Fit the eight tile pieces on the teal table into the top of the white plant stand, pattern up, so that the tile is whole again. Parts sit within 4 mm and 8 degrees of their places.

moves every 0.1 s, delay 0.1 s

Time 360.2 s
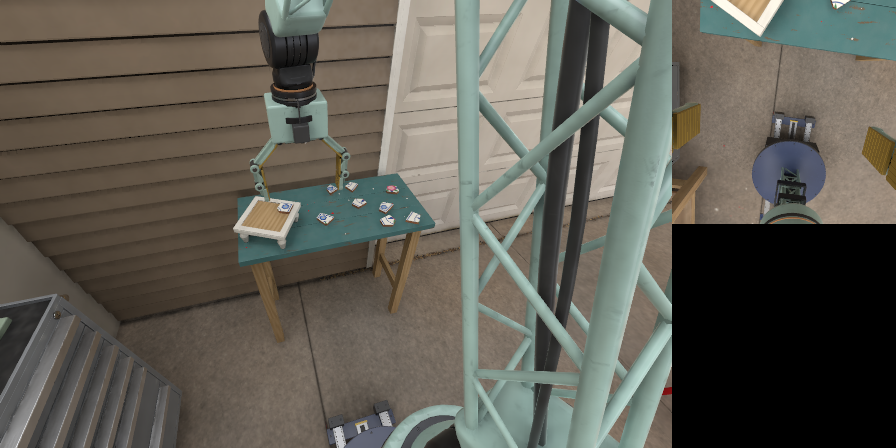C544 R480611395500600500596500527176e522452314

hold
R503503504
R507507510500501500500
R515514521
R524520531500502500500
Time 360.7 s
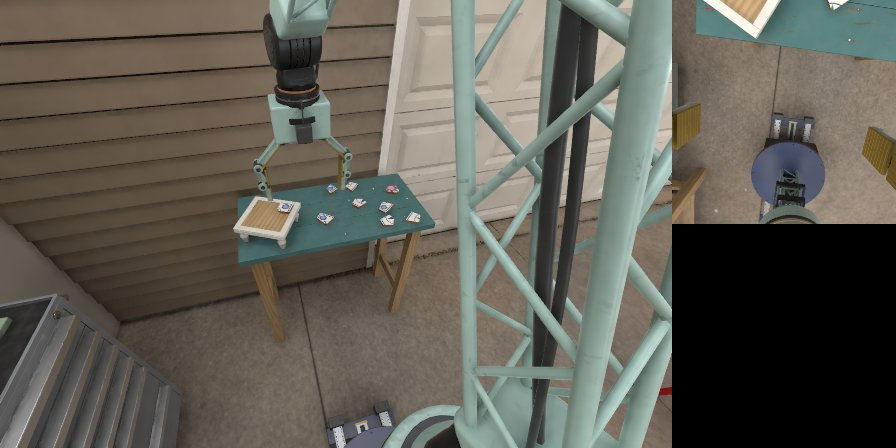C544 R482613398500600500596500526176e522453315

R530525540500503500500
R533528543501504500500
R534530544501504499500
R534529545502503499500
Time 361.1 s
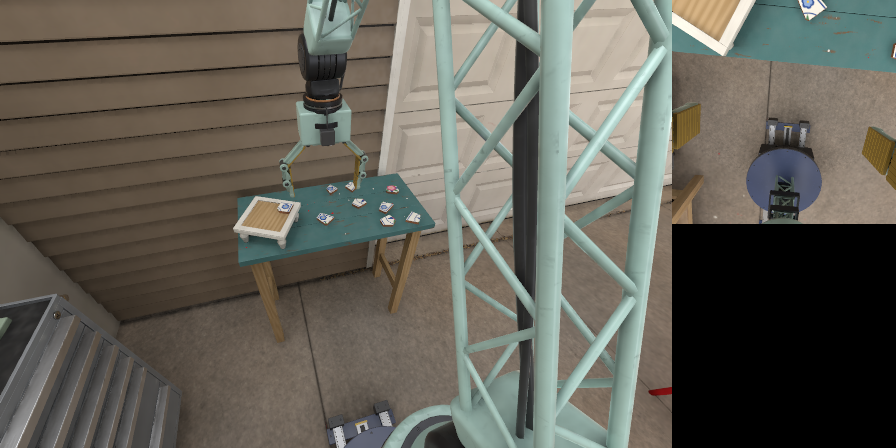C544 R495623415499600498598501522176e524459331

R534530546502503499500
R534529545502504499500
R534529545503504499500
R534529545503503499500
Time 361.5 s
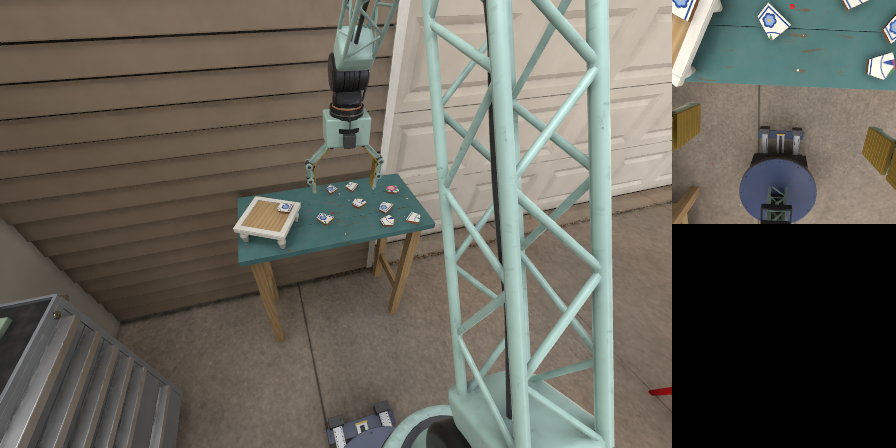C544 R509636434499600497599501517176e528470350

R535529545503503499500
R534530546503504499500
R534530545503504499500
R534529545503503499500
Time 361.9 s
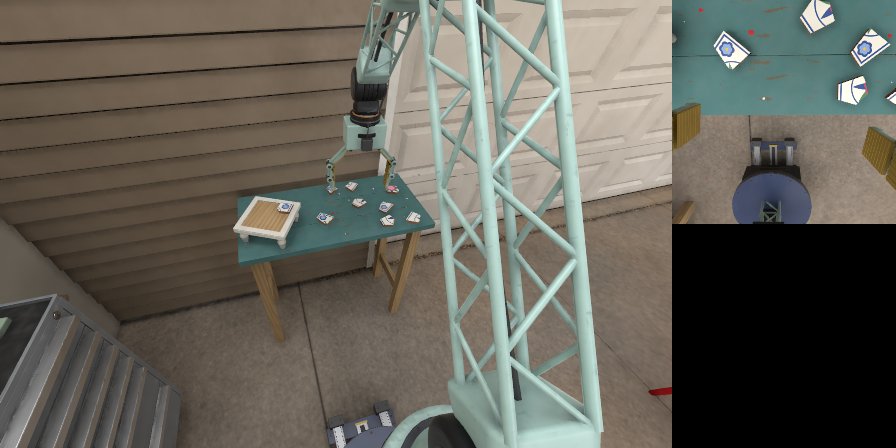C544 R523648453499600497599502512176e535483367

R533528543503503499500
R529525539503503499500
R523520531
R516514522503501498500
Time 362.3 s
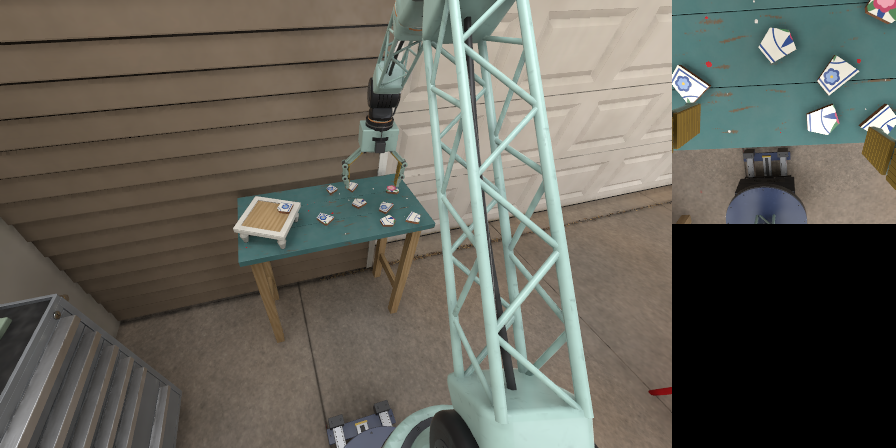C544 R535659470499600497600502508176e542497381

R509507512
R503502505
hold
hold
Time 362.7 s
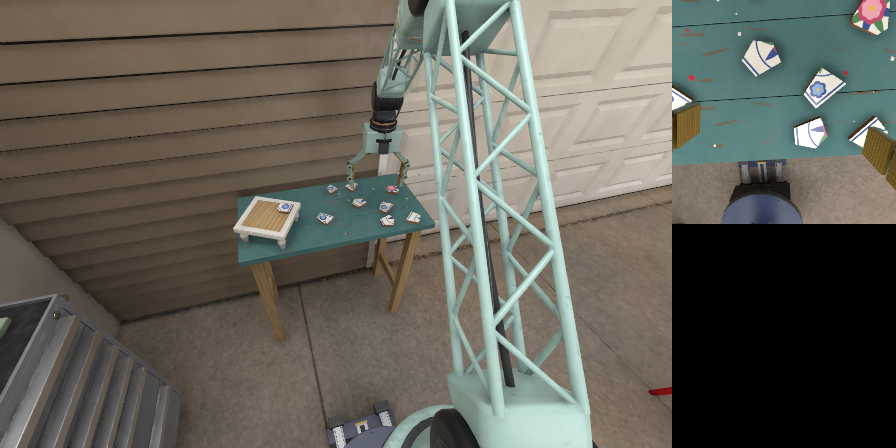C544 R539662475500600499600500507176e544502386

hold
hold
R502502501500496500460
R504505503500492500460
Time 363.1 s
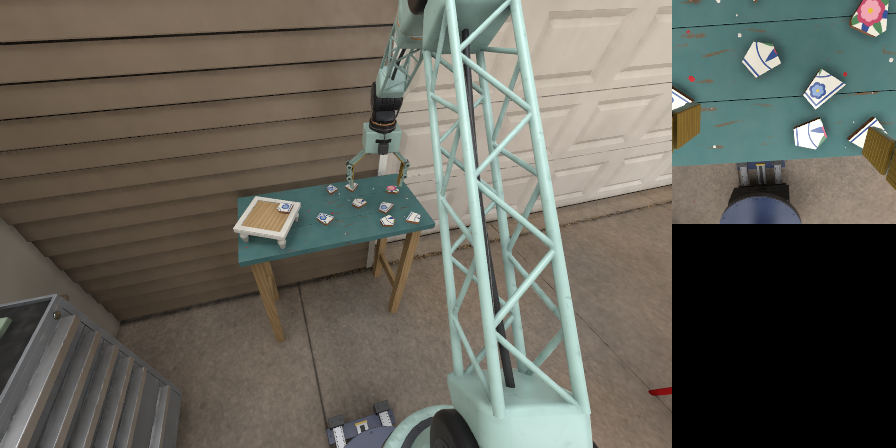C544 R539662475500600500600500508176e544501385

R508510505500485500460
R511514506500478500460
R514516508500472500460
R515517508500470500460
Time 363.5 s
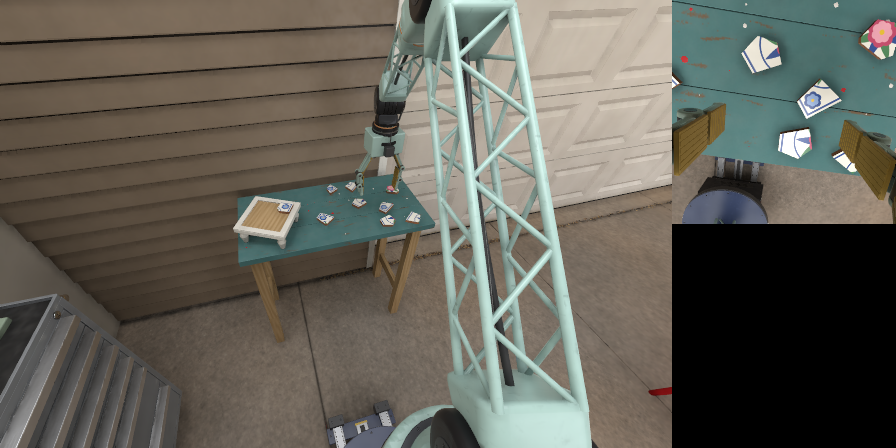C544 R542667477500600499594500534126e545505388

R515518508501469500460
R515517508501469500500
R514518507501469500500
R513518507501470500500
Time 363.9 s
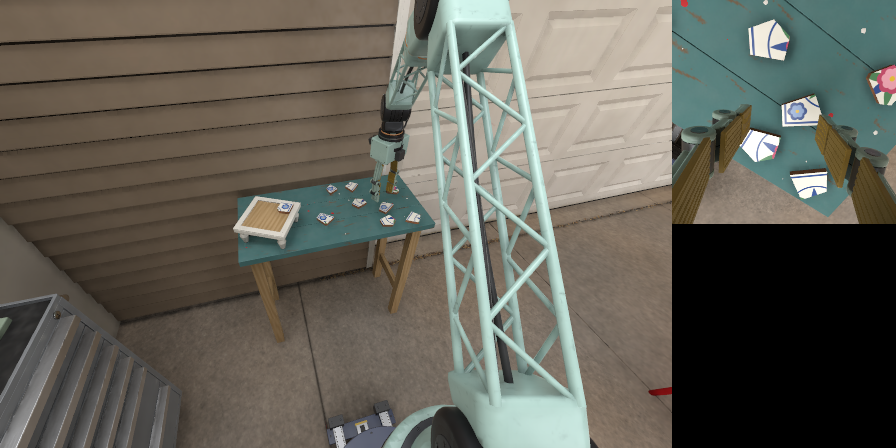C544 R549674481500600499569501572079e549511392

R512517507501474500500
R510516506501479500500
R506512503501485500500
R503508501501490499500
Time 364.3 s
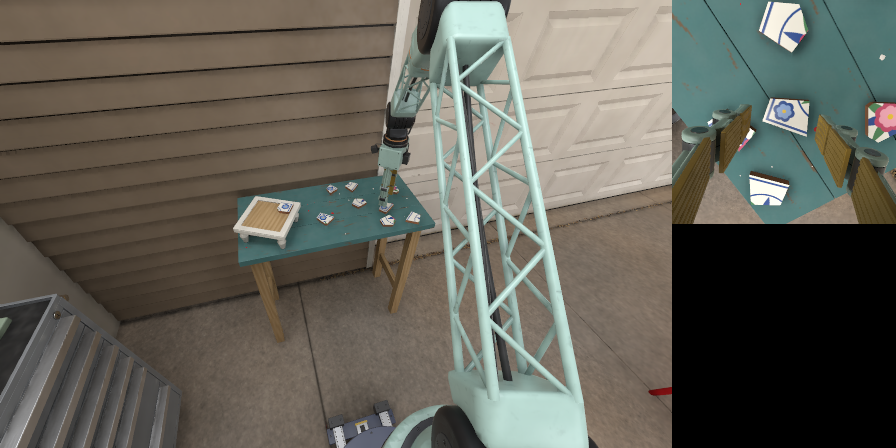C544 R553681483499600499539501592079e552517396

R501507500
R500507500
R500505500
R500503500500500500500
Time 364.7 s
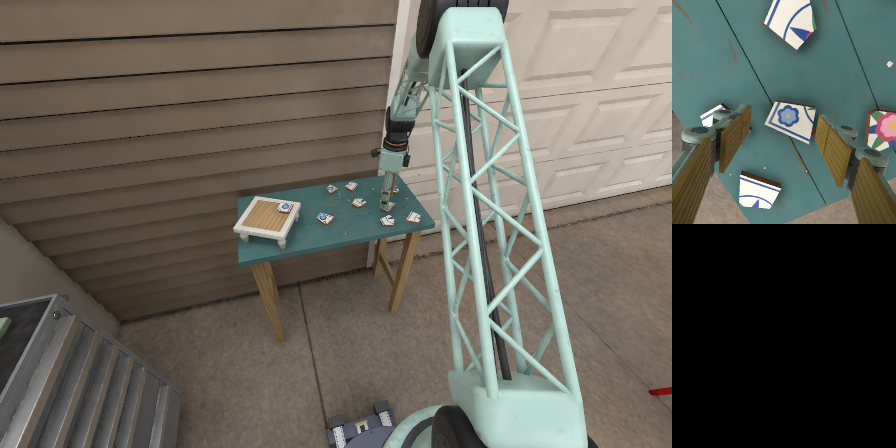C544 R554684484500600500533500594079e553519397

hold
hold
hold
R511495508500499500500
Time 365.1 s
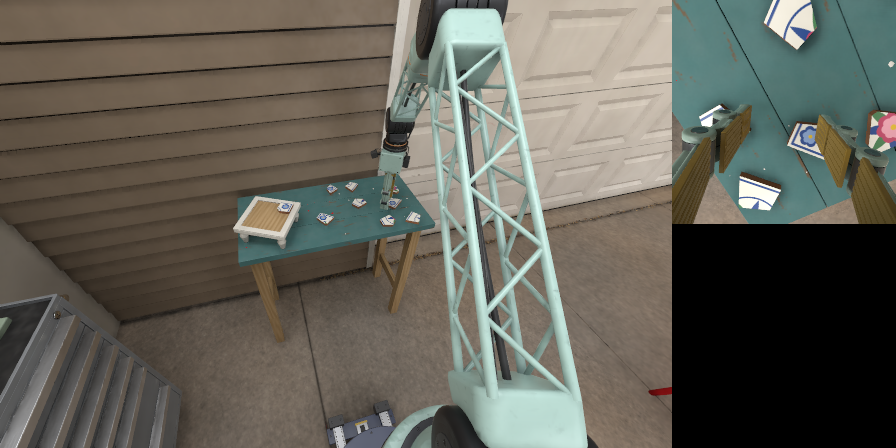C544 R554685484500600500533500594079e553520398

R521491515500497500500
R526493519500496501500
R523500516500497500500
R514505510
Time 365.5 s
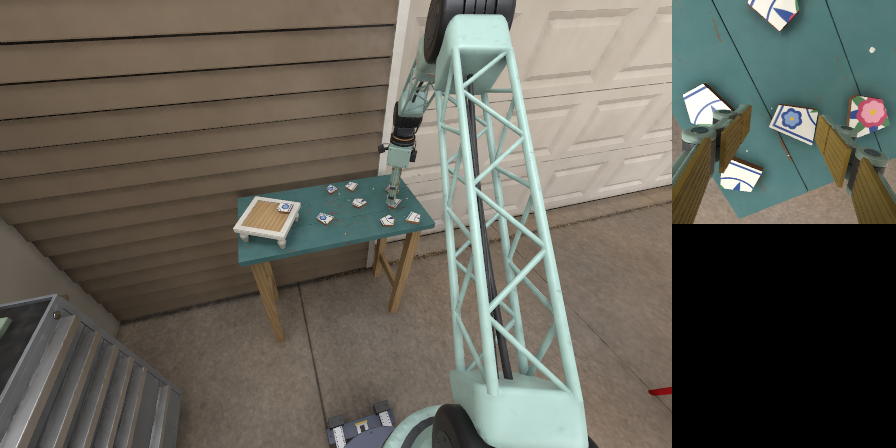C544 R562682490500600499529501596079e557522399

R505507503
R500505500
R500503500
hold
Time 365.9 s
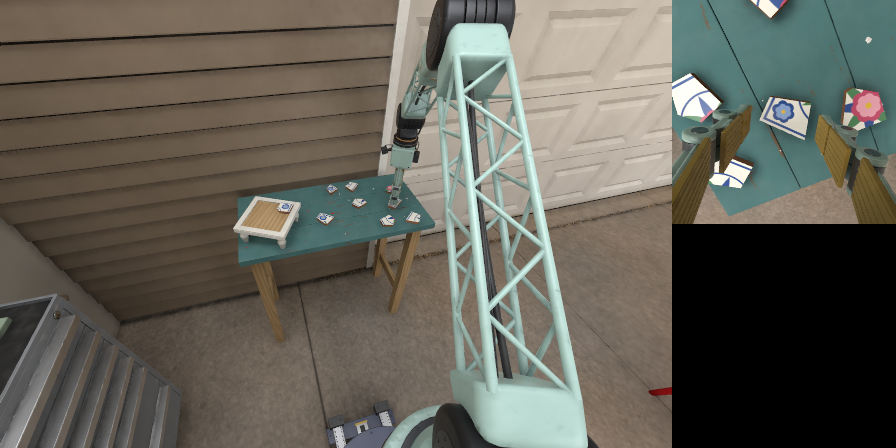C544 R564685491500600499528501596079e559525401

R500500500
hold
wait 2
R500505500
R500510500500499500500
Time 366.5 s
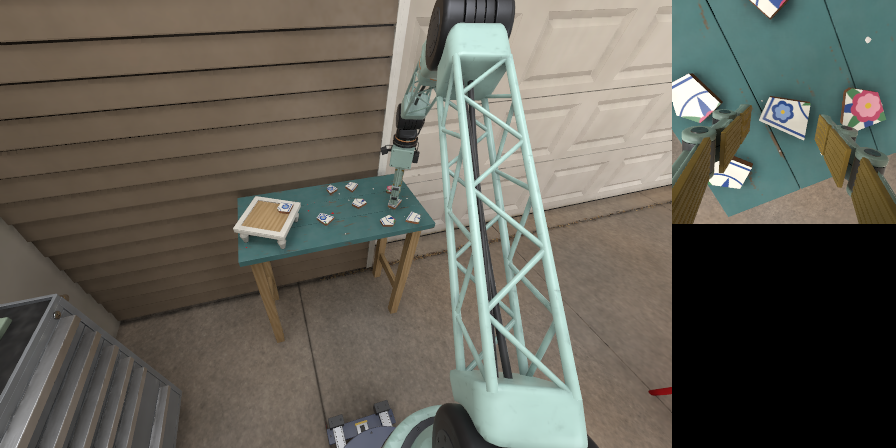C544 R564685491500600500528500596079e559525400

R500515500
R500516500
R500515500
R500511500
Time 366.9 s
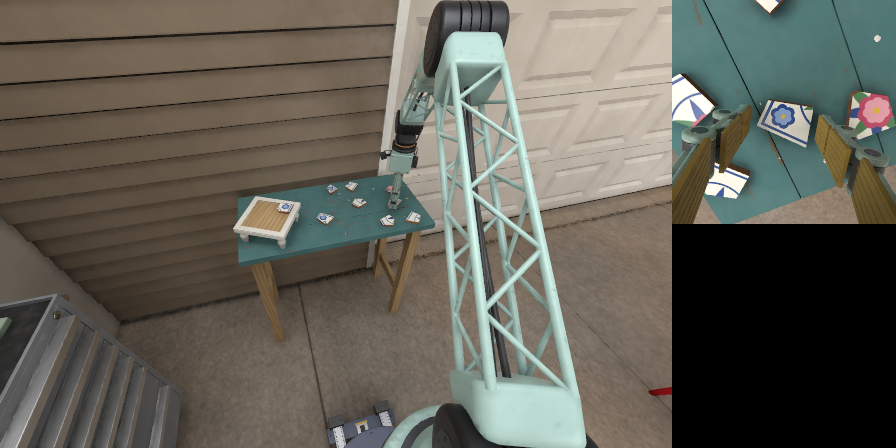C544 R564691491500600499527500596079e559528402

R500505500
hold
hold
R500500500500500500475
hold
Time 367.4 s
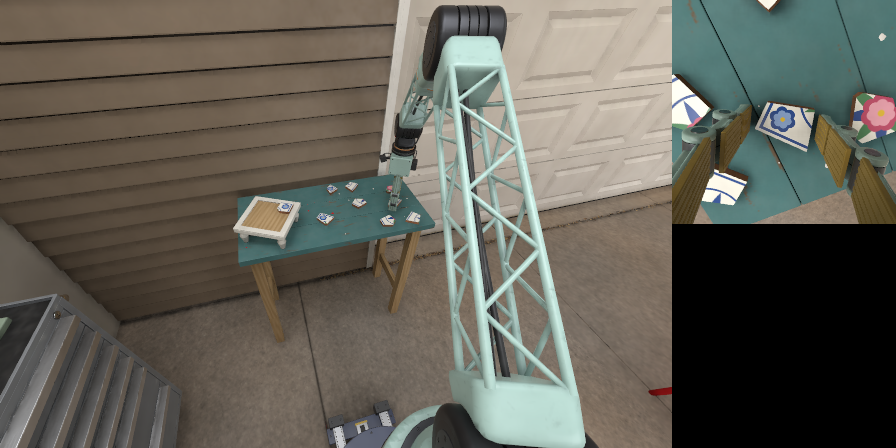C544 R564693491500600500527500596079e559530403

hold
hold
hold
hold
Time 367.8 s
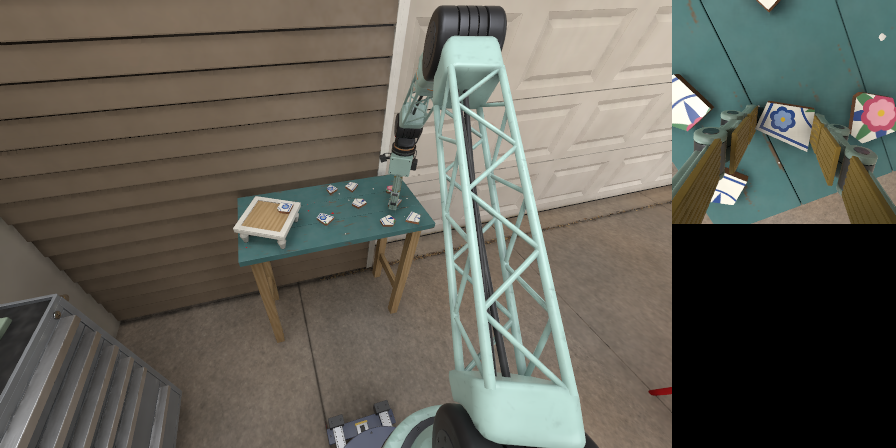C544 R564693491500600500527500596064e559530403

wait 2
R497492500
R492484498500501500500
R477475495500505500500
R461473493500510500500
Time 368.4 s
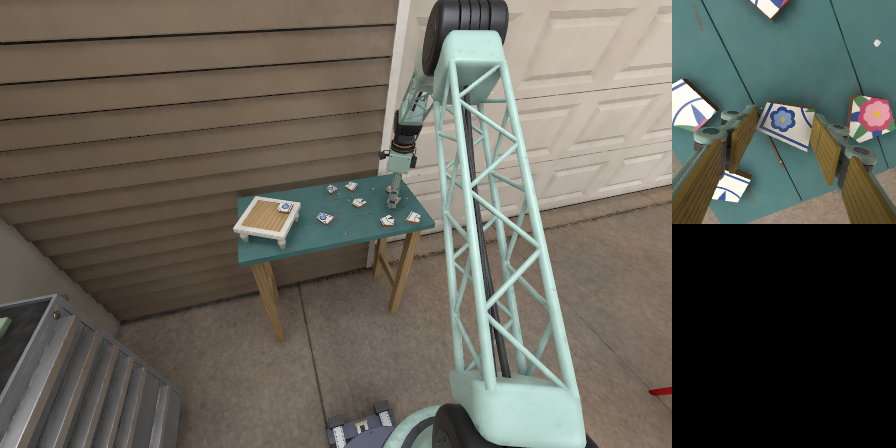C544 R562689491500600500529500596064e558528402

R448474491499518500500
R443477490499526500500
R443482490499531501500
R445485489499532501500
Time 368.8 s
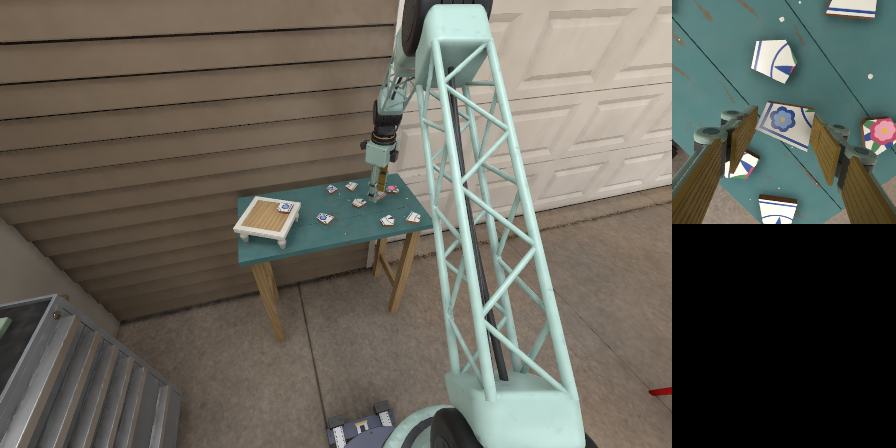C544 R540678487501600501557498582064e546518397

R446487490499533501500
R445487490499534501500
R445488490499534501500
R445490490499533501500
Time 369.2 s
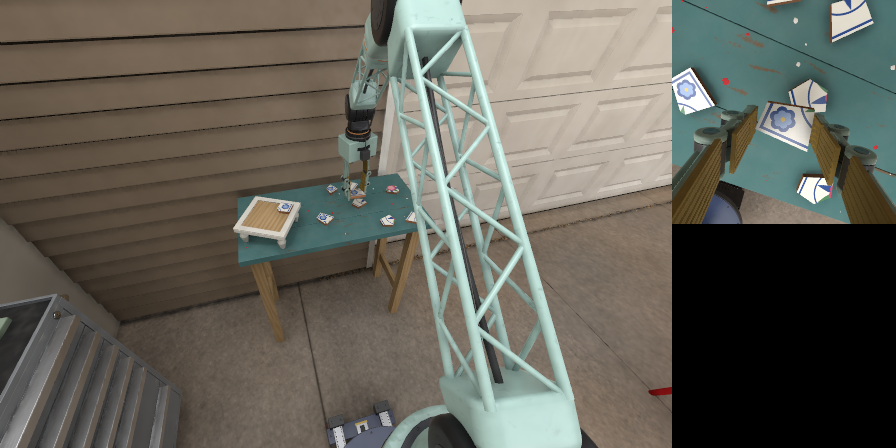C544 R517673482501600501589499545064e532513392

R445490490500533502500
R444491490500533501500
R445491490500534501500
R444492490500534501500
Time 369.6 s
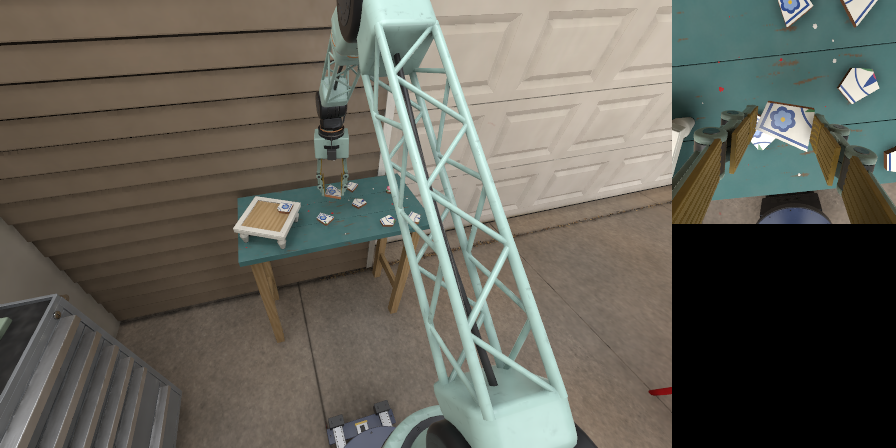C544 R493669477501600500600499497064e518511388

R444492489500533502500
R444494489500533502500
R445495490500534501500
R445495490500534501500
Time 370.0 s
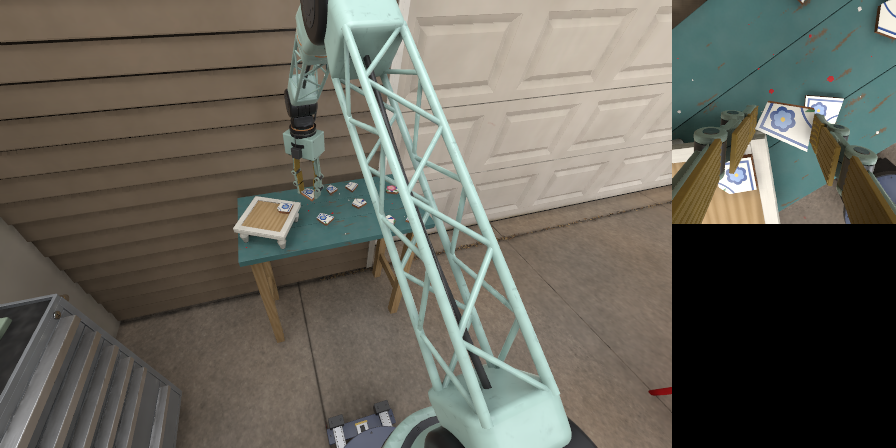C544 R470666472501600500586499449064e505510384

R444495490500533501500
R444496490500533502500
R444498489500533501500
R446500490500532501500
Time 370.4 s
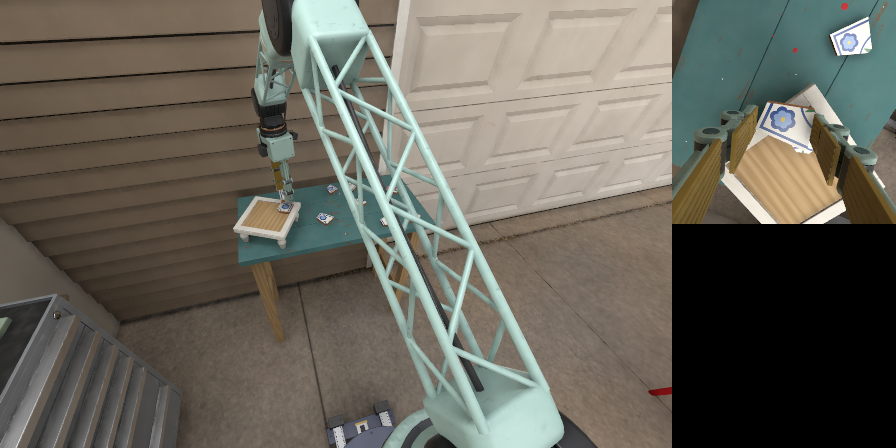C544 R447664468501600500551499414064e491513380

R448502490500528501500
R456504492500522502500
R470508494501515502500
R485509498501508502500
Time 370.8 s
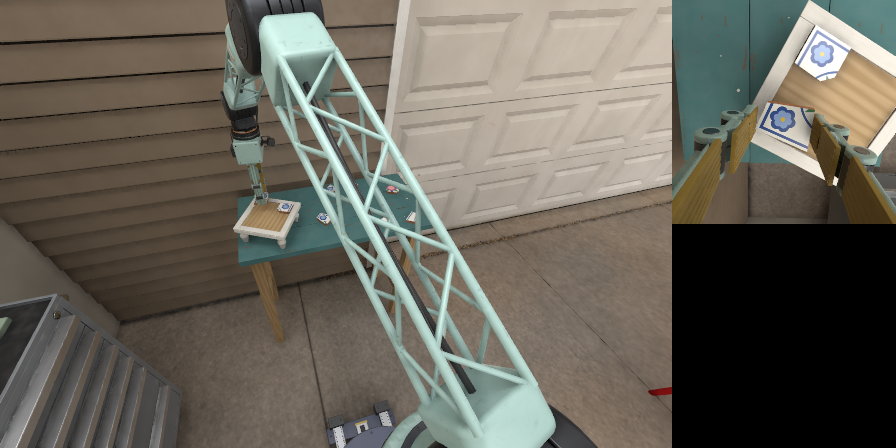C544 R426665463501600499515499401064e479519377

R495507499500503502500
R499506500
R501505500
hold
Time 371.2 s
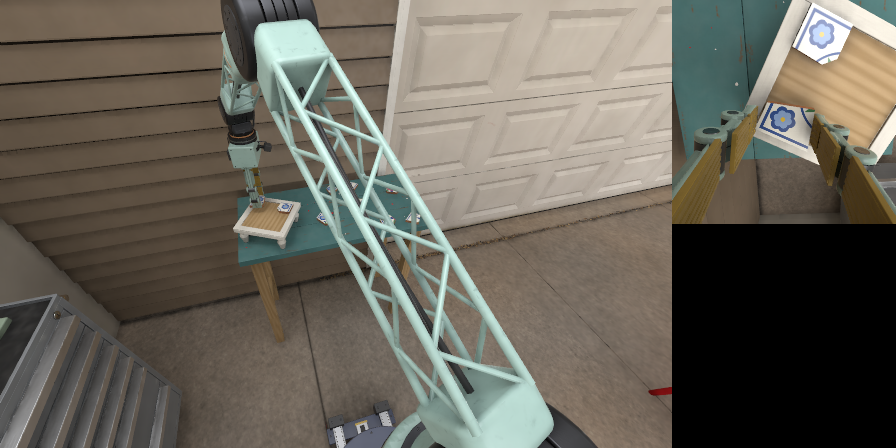C544 R424668463500600500510500401064e477521378

R500500500
hold
hold
hold
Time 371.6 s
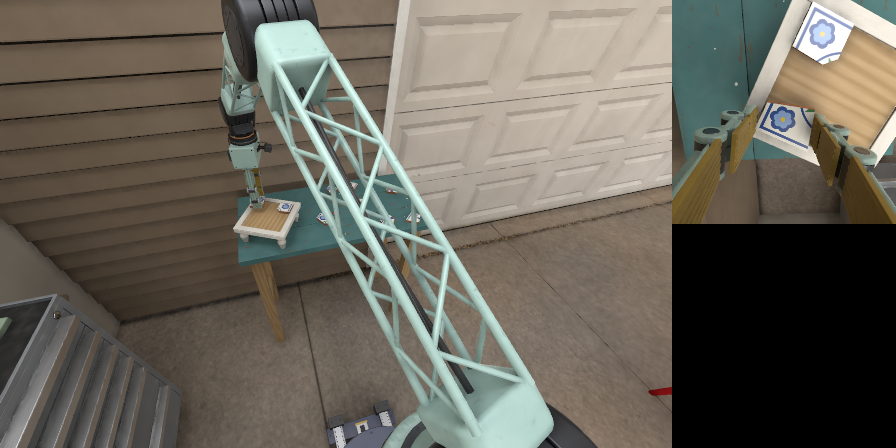C544 R424668463500600500510500401064e477521378

hold
R500501500
R500502501
R500504501
R500505500
R500505499
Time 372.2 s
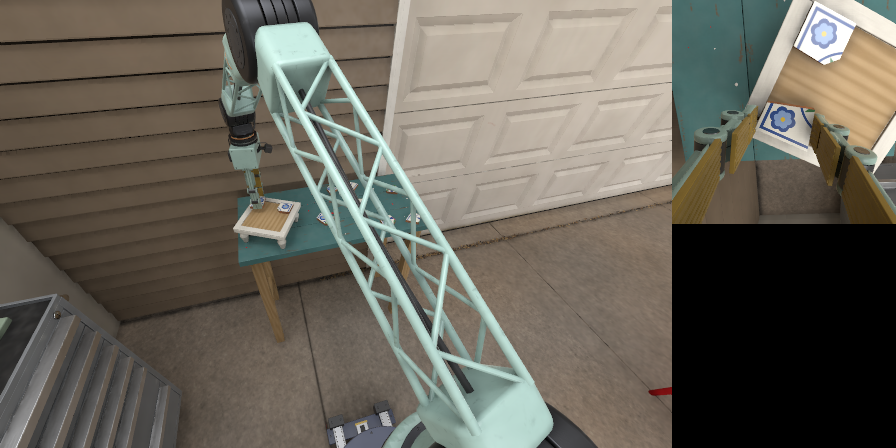C544 R424670463500600500510500401064e476522378

R500504500
R500504500
R500504500
R500504500
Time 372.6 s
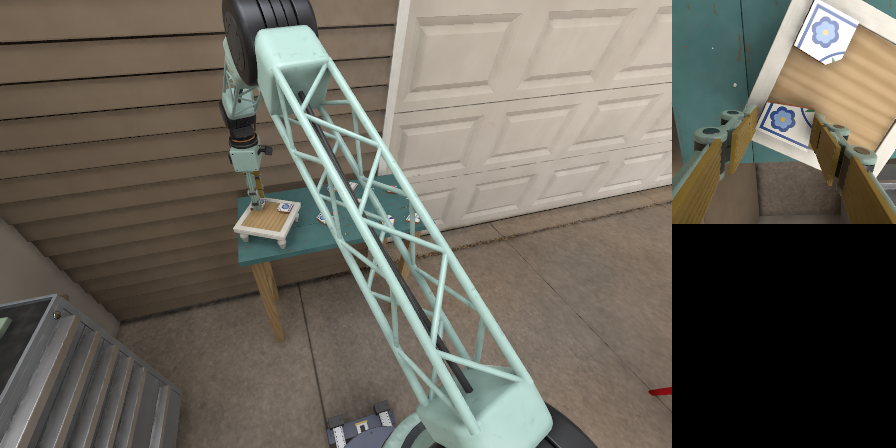C544 R424672463500600500510500401064e476523379

R500503500
hold
hold
R500500500500500500510
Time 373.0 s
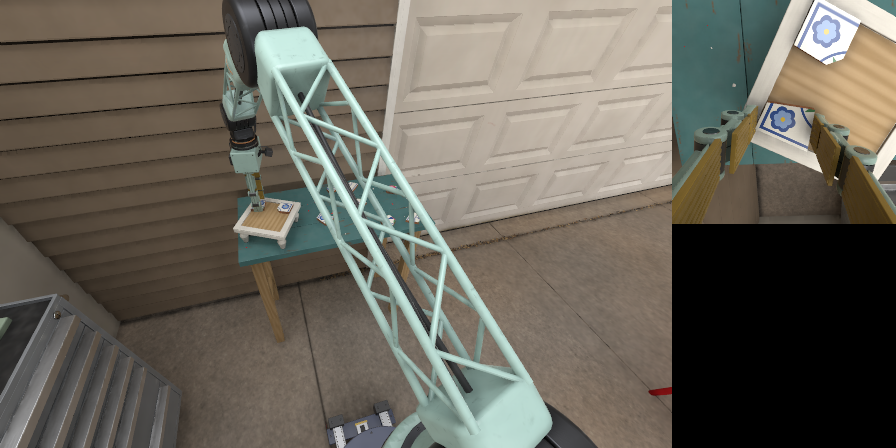C544 R424673463500600500510500401064e476524379

R500500500500500500505
hold
hold
hold
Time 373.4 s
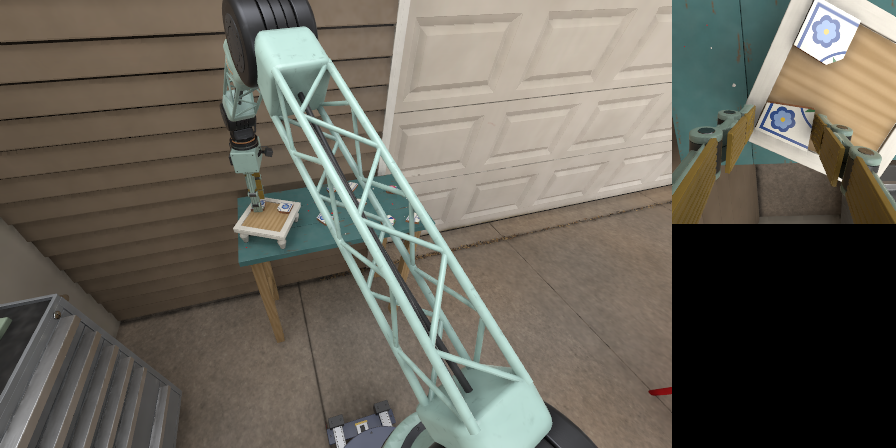C544 R424673463500600500510500401069e476524379

hold
R501492501
R505483503
R520477511500498500500
R536480521500495500492
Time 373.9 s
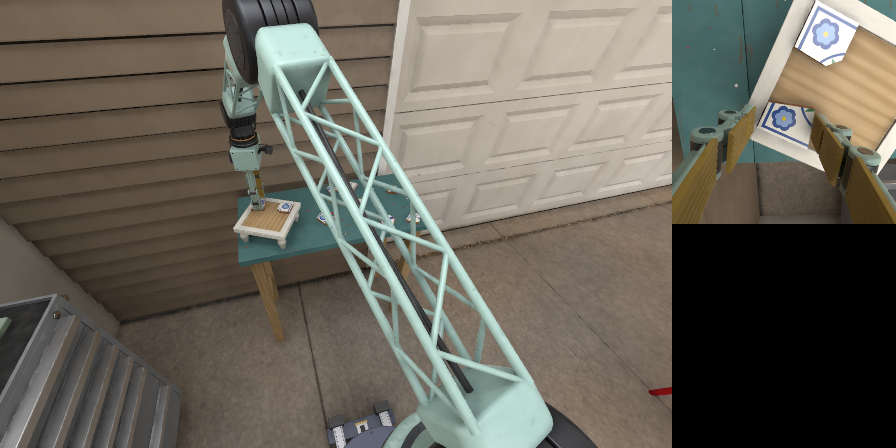C544 R425669464500600500510500401069e477522378

R549489529500491500500
R554498532499487500500
R556506533499483500500
R557509533500482499500
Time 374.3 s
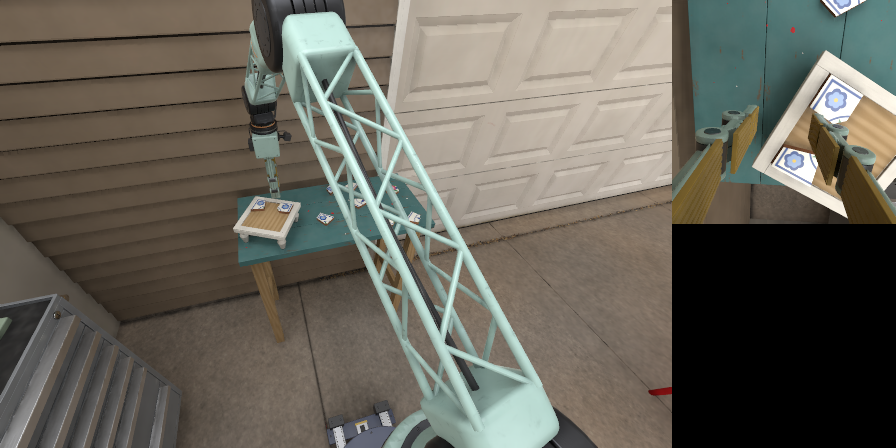C544 R443664475499600500523500403061e488520383

R556509532501481499500
R555511532501481499500
R555512533501481499500
R555513533501481500500
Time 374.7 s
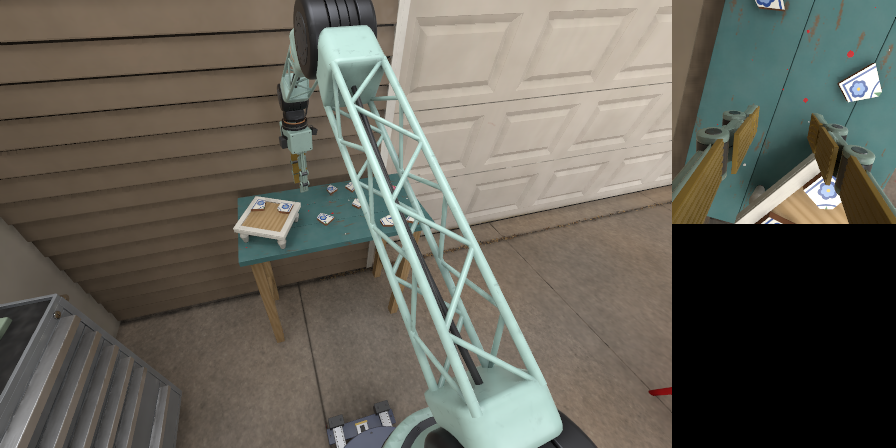C544 R466668489499600499549499413061e502526392

R555514533501481500500
R555515532502482499500
R554515532502482499500
R554516532502482499500
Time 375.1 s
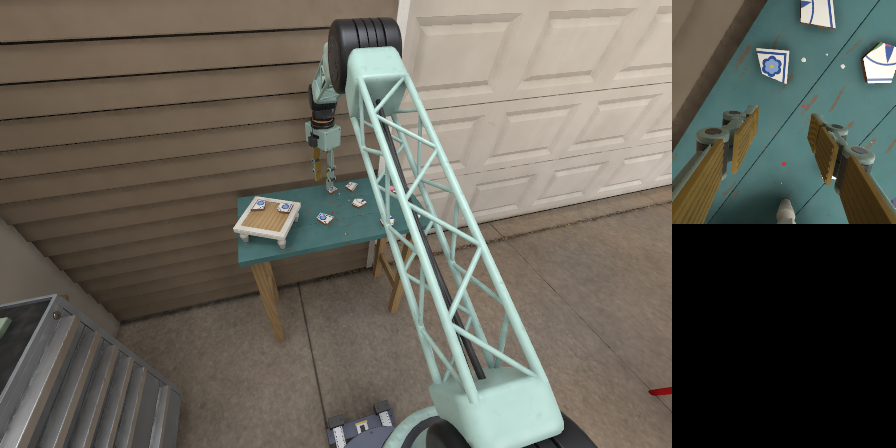C544 R489673503499600499572500430061e515536402

R550517530501484499500
R543516526502487499500
R531513519502491499500
R520510512502495499500
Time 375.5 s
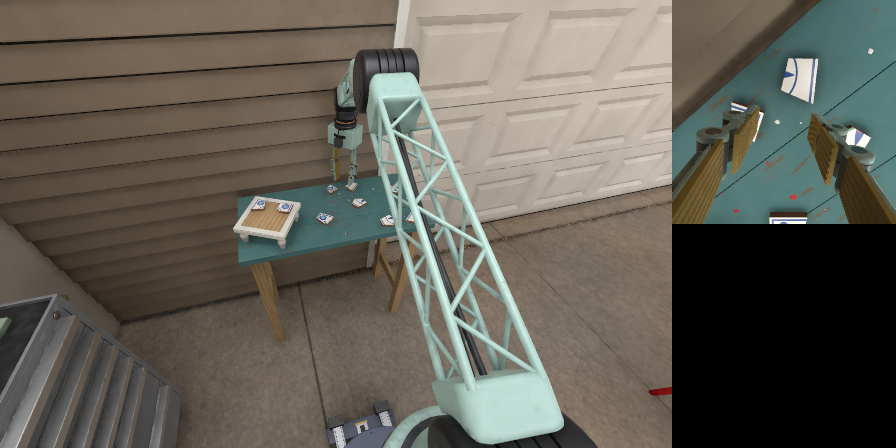C544 R510680515499600498586500450061e527549409

R508508505
R501507502501499499500
R499504500
R499504500
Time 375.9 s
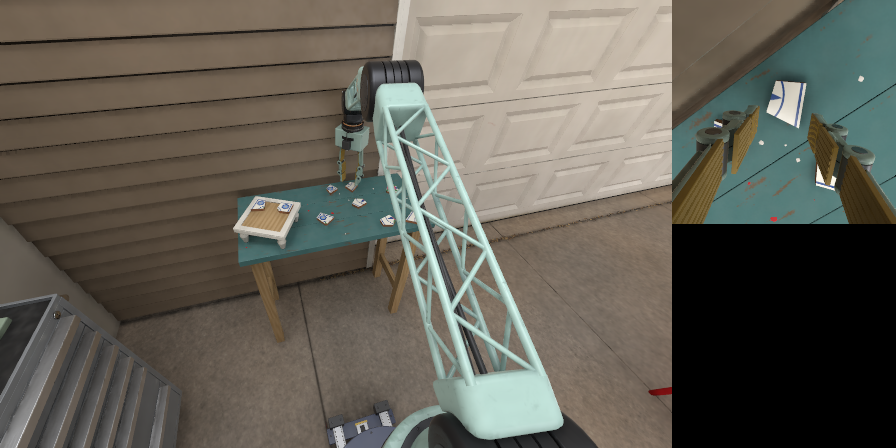C544 R515684519500600499589500454061e530554412

hold
hold
hold
hold
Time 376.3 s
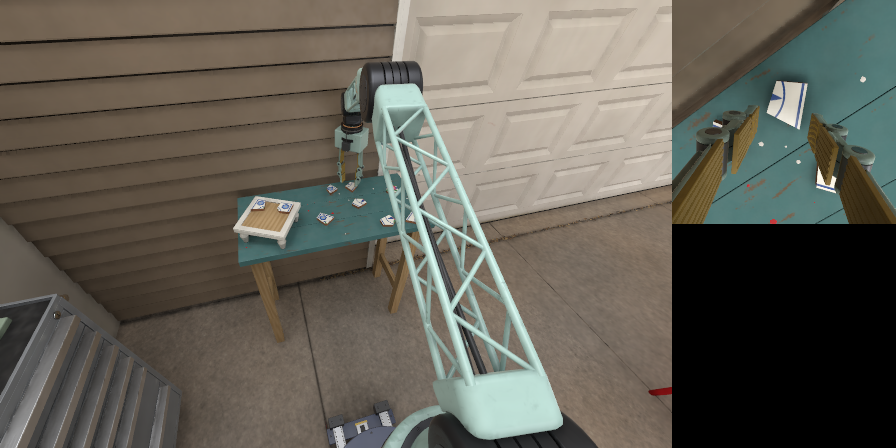C544 R515685519500600499589500454061e530554411

R500505500
R500510500
R501515500
R501516500
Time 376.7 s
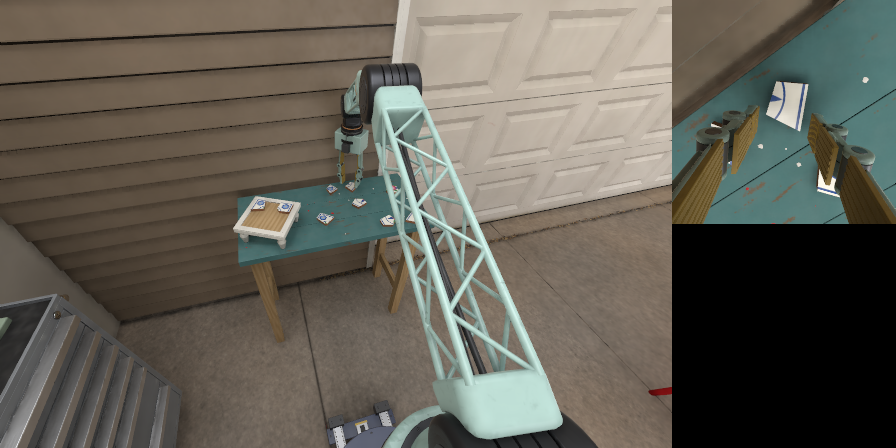C544 R515687519500600499589500454061e530555412

R500515500501501500500
R500511500
R500505500
hold
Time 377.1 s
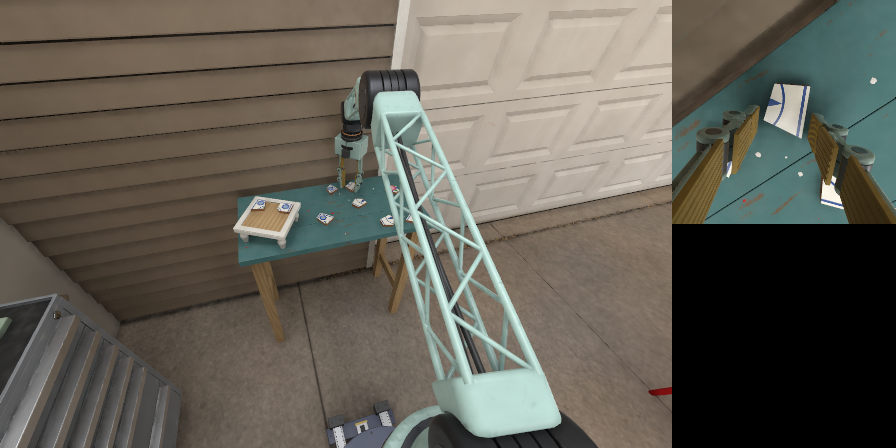C544 R515693519500600500589500454061e530558413

hold
R500499500500500500475
hold
hold
hold
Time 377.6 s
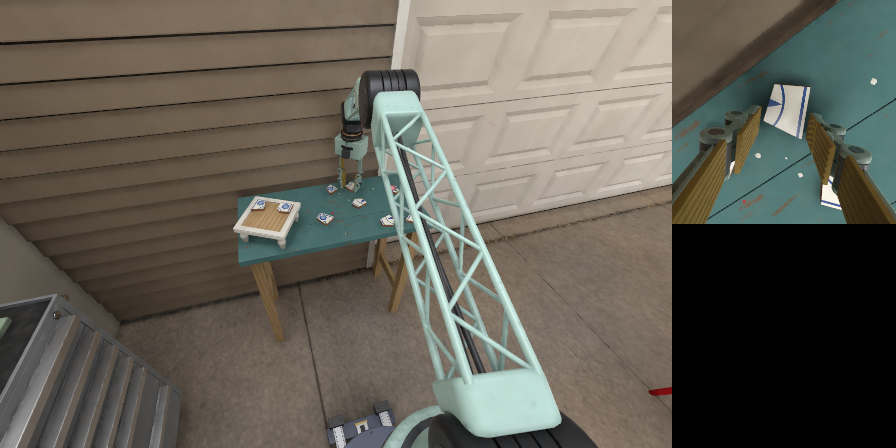C544 R515693519500600500589500454051e530558413

hold
hold
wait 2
R498493497
R493484493
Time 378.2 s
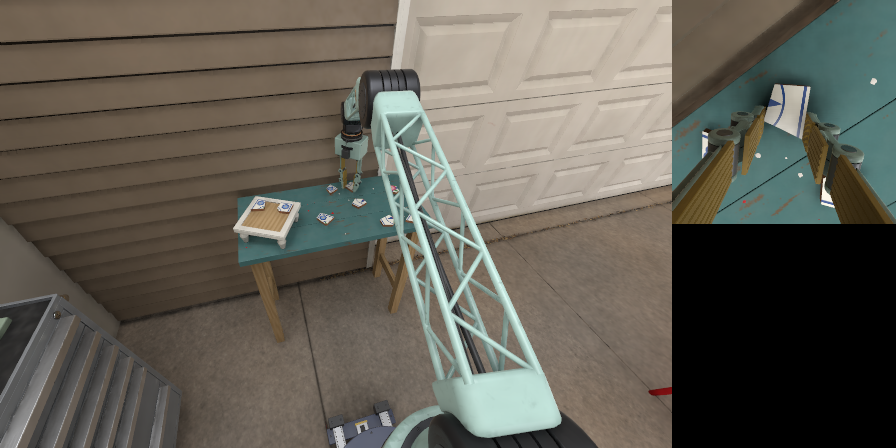C544 R515693519500600500589500454046e530558413

R483474482500499500500
R472470470
R464470460499497499500
R461472456498496499500
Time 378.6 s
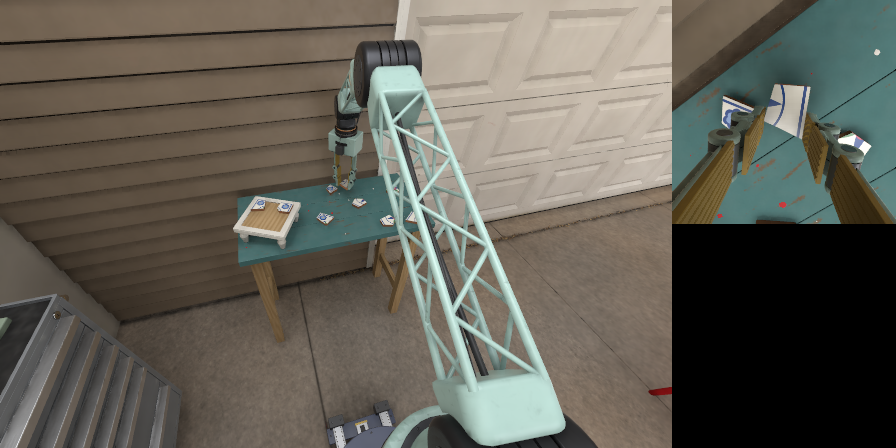C544 R507682509500600502589501455046e526544407

R460477455497495500500
R459478454497495500500
R459479454497495500500
R458481454497495500500
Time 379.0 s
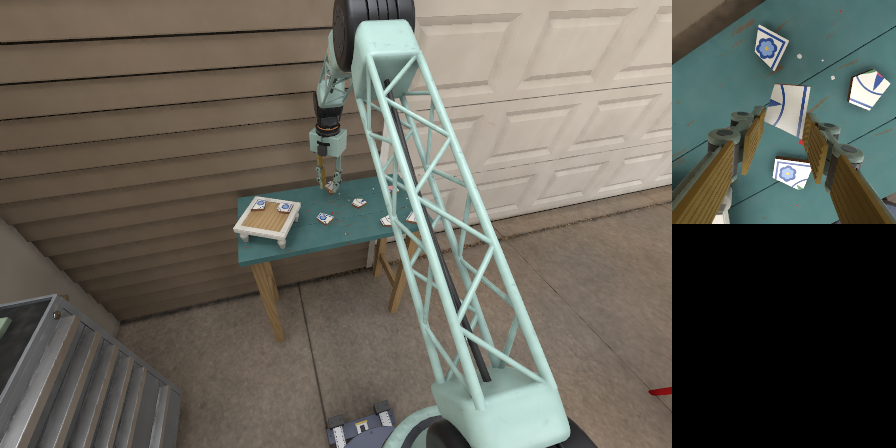C544 R490673490500600502592501461046e516523395

R458483454497495500500
R458484453498495500500
R458485452498495500500
R457487453498494501500
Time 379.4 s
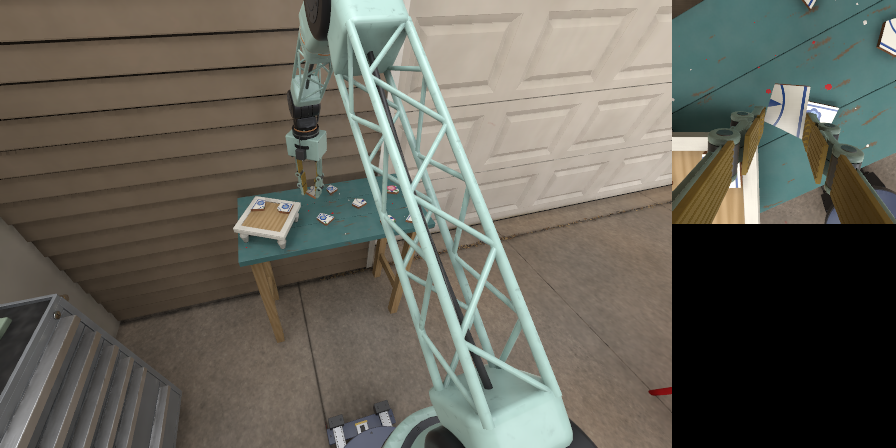C544 R473665470501600502595500468046e506509383

R456490453497494501500
R457493453497495500500
R460499456498496500500
R466506463498496500500
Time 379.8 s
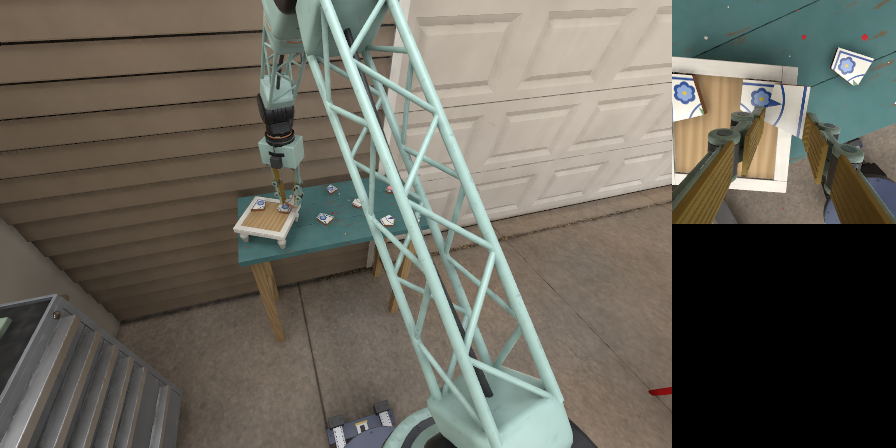C544 R455662450501600502597500475046e496499371

R477511475498497501500
R487514487
R495513496
R499509500
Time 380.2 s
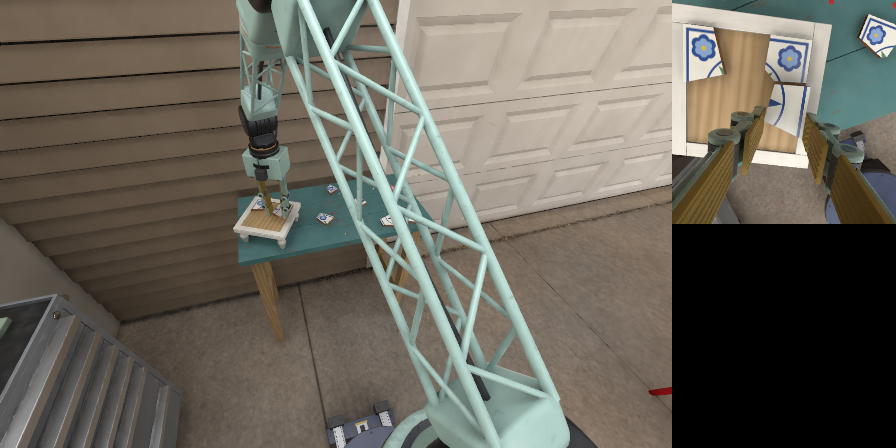C544 R447666440501600500598500478046e488498366

R500505500
R500503500
hold
hold
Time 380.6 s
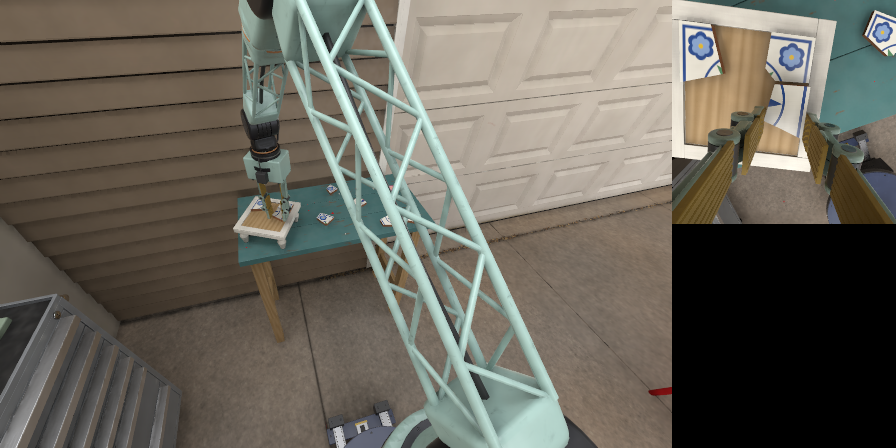C544 R447668440500600500598500478046e488500368

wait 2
R500501501500499500500
R500502501
R500503500
R500504500
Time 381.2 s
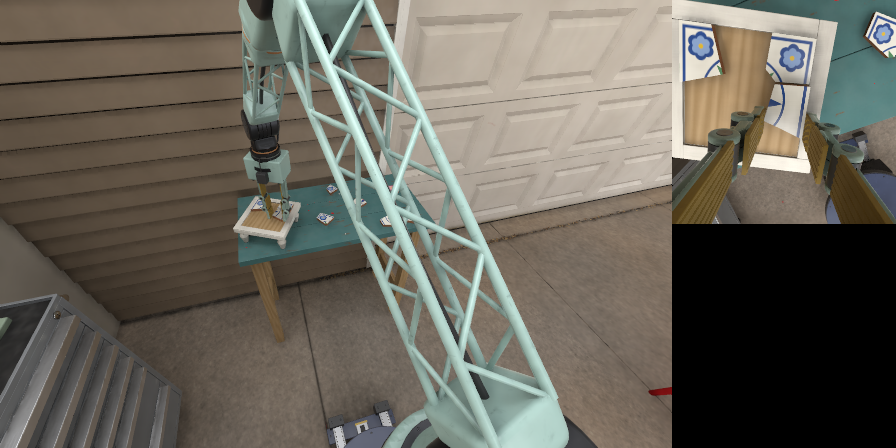C544 R447669440500600500598500479046e488500368

R500504500
R500505500
R500504500
R500504500
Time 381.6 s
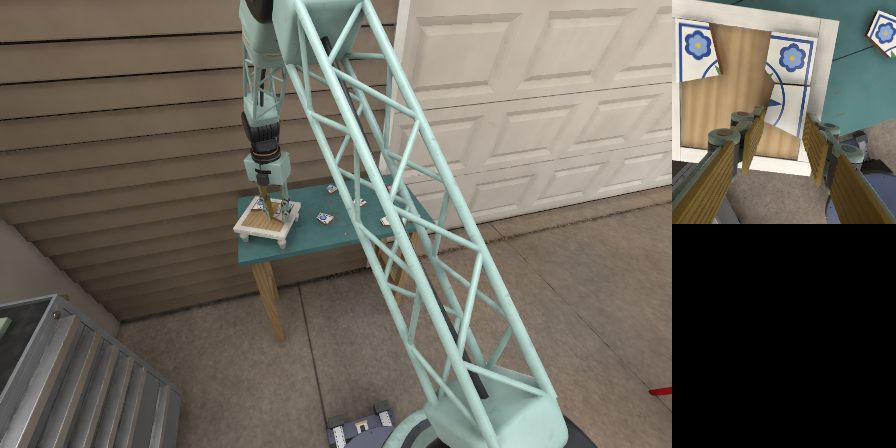C544 R447671440500600500598500479046e488502369

R500504500
R500503500
hold
hold
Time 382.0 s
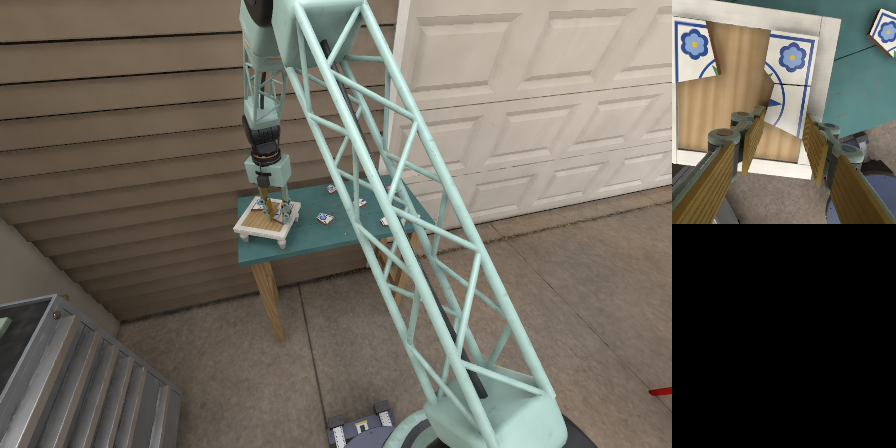C544 R447672440500600500598500479046e487502369

R500500500500500500510
R500500500500500500505
hold
hold
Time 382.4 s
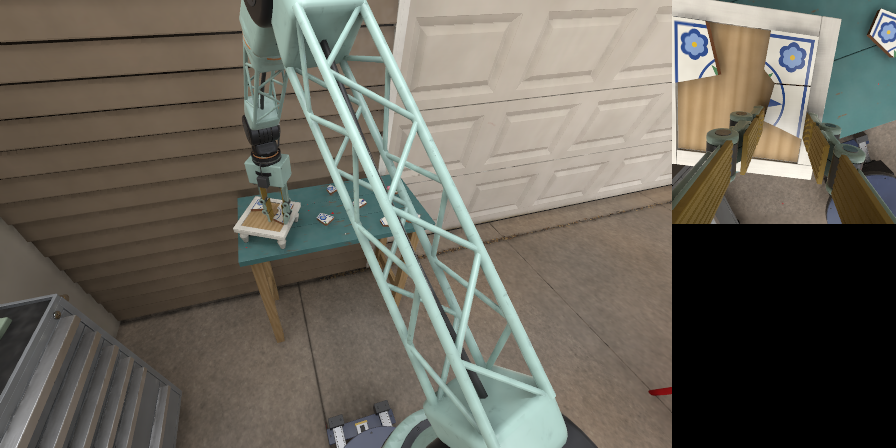C544 R447672440500600500598500479054e487502369

hold
hold
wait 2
R501492501
R503483505
